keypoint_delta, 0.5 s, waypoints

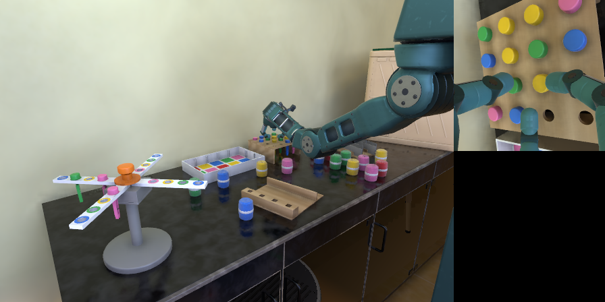R 201 355 1284, 11 78 62, -13 62 -77, 36, tips 0 -26 153, 23 13 153, -23 13 152. Base. Camera 475, -1 32 95, 100 4 0

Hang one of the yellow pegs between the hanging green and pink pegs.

R504526515498502496499496503t500501500i500500500m501500500 B500500500
